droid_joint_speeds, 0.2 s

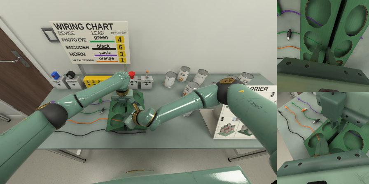R joints 75 23 -115 113 18 -53 -84, 407 47 938, 50 60 -63, 77 -64 0, 0. L joints 62 10 -71 75 94 -118 -85, 486 51 924, 1 6 -100, -5 -100 -6, 22. Torso joints 413. Base. Camera 120 -8 1448, 66 -6 -75, -10 -100 0

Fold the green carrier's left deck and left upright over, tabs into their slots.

[0.00, 0.00, 0.00, 0.00, 0.00, 0.00, 0.00, 1.00, 0.13, 0.02, 0.00, 0.11, 0.24, -0.19, 0.19, 0.81, 0.000, 0.000, 0.000, 0.00]
